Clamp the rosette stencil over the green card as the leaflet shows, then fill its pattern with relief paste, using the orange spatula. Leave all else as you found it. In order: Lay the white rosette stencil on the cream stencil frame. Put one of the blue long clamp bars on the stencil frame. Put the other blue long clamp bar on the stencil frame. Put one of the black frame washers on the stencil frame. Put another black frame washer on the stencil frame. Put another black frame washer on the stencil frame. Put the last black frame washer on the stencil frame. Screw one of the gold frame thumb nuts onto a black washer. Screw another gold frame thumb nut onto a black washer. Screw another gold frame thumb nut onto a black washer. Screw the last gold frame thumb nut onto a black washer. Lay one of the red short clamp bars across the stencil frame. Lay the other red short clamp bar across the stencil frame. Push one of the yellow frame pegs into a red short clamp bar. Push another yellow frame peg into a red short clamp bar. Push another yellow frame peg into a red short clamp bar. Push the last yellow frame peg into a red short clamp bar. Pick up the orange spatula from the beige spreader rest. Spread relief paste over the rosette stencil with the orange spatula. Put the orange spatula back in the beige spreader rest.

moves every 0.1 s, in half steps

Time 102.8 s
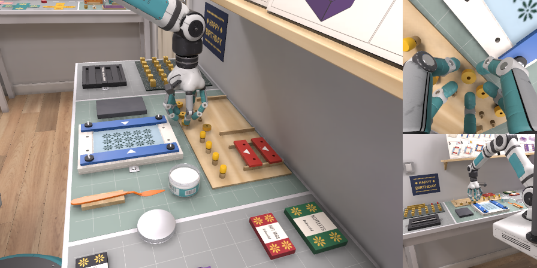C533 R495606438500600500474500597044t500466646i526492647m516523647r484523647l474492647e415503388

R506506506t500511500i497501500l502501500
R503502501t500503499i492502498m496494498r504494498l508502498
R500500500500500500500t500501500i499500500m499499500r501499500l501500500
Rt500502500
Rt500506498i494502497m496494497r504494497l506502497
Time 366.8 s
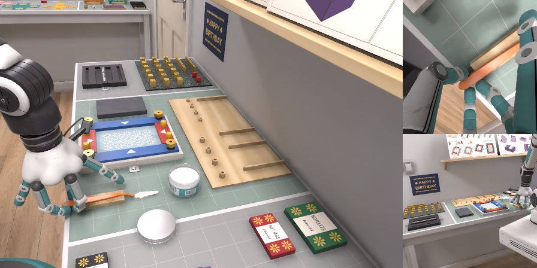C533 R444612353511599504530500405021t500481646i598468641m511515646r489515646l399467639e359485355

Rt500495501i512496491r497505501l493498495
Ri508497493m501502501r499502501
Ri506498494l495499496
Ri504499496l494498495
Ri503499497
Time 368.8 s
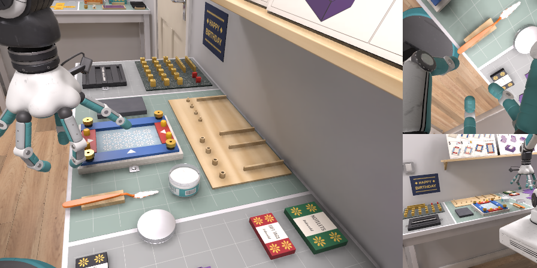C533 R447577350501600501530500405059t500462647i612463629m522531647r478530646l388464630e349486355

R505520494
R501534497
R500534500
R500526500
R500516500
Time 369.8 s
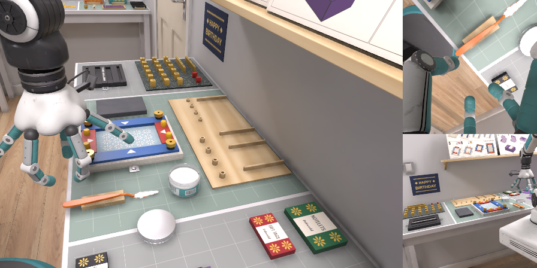C533 R448584349500600500530500405059t500462647i612463629m522531647r478530646l388464630e353485355

hold
hold
hold
hold
hold
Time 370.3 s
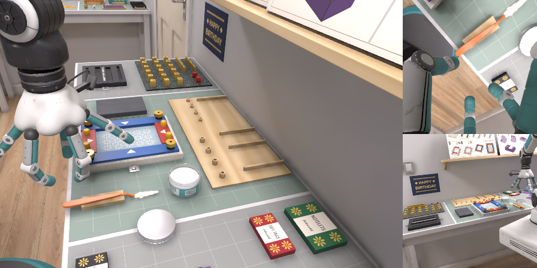C533 R448584349500600500530500405059t500462647i612463629m522531647r478530646l388464630e353485355

hold
hold
hold
hold
hold
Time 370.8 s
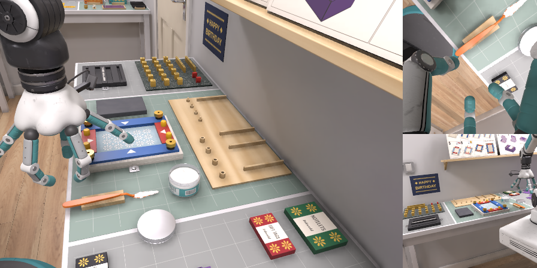C533 R448584349500600500530500405059t500462647i612463629m522531647r478530646l388464630e353485355

done
